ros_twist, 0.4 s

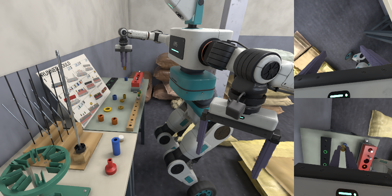R 385 -505 123, 1 -1 -100, -96 28 -1, 18. L 180 520 116, 0 0 -100, 71 -71 0, 128. Base. Camera 450 772 450, -18 -88 -44, -98 19 1

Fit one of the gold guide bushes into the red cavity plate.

right_twist: {linear: {x: -0.194, y: 0.063, z: 0.080}, angular: {x: 0.00, y: 0.00, z: 0.00}}
right_gripper: {position: 0.000}
left_twist: {linear: {x: 0.000, y: 0.000, z: 0.000}, angular: {x: 0.00, y: 0.00, z: 0.00}}
left_gripper: {position: 0.128}
cmd_vel: {linear: {x: 0.000, y: 0.000}, angular: {z: 0.000}}
